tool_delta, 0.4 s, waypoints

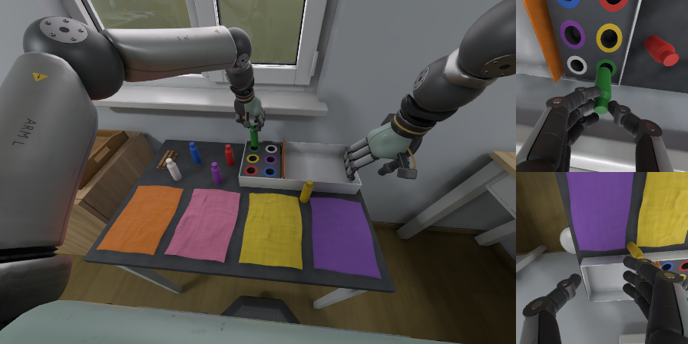R 281 339 311, 1 98 17, -100 0 9, 62, tips 0 -41 145, 23 39 146, 0 39 146, -23 39 146. L -22 398 603, 13 93 34, -99 10 10, 16, tips 0 17 145, 23 -10 146, 0 -17 148, -23 -11 146. Base. Head 5 48. Camera 570, 0 75 67, 100 0 0

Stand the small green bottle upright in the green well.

R500500500500500500501t500500500i500500500m500500500r500500500 L503499510500499500485t500496499i500499500m500508498r500500500
